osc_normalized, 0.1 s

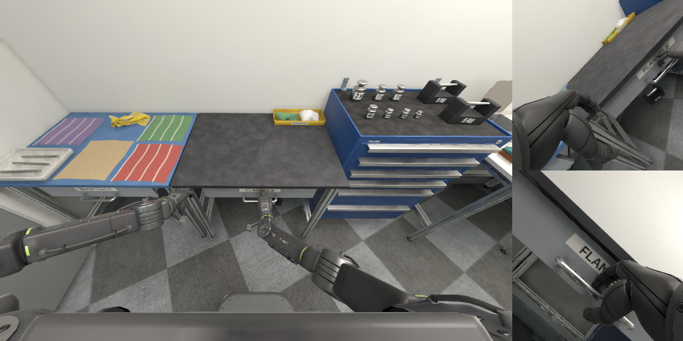R 559 -23 702, 64 4 -77, 77 5 64, 33, tips 12 16 105, 20 62 105, 5 61 105, -9 34 55, -18 33 50. L 444 256 866, 14 -2 -99, -98 14 -14, 60, tips 13 -3 104, 20 -76 105, 6 -76 105, -9 -34 55, -18 -33 50. Base. Head 0 50. Camera 129 2 1448, 64 0 -77, 0 -100 0

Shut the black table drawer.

[-0.020, 0.000, 0.022, 0.000, 0.000, 0.000, 0.11, 0.000, 0.000, 0.000, 0.000, 0.000, 0.000, 0.000, 0.006, 0.000, 0.000, 0.000, 0.000, 0.000, 0.000, 0.000, 0.000, 0.000, 0.000, 0.000, 0.000, 0.000, -0.51, 0.000, 0.000, 0.000, 0.000, 0.000, 0.000, 0.000, 0.000, 0.000, 0.000, 0.000, 0.000, 0.000, 0.000, 0.000, 0.000, 0.000, 0.000, 0.000, 0.000]
